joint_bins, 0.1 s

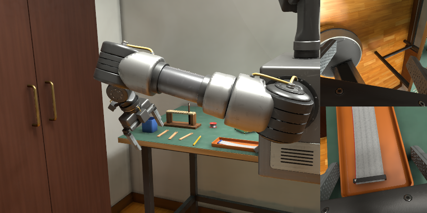R joints 67 115 -132 134 19 -21 69, 264 -528 19, 71 -3 -71, -5 -100 0, 110. L joints 106 9 -106 80 -51 35 -28, 543 -39 183, -19 -47 -86, -32 -80 50, 110. Torso joints 678. Camera -42 1032 556, 44 -87 -22, -90 -44 -4

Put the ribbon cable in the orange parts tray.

126 130 132 130 126 128 129 255 128 128 128 128 128 128 128 254 128
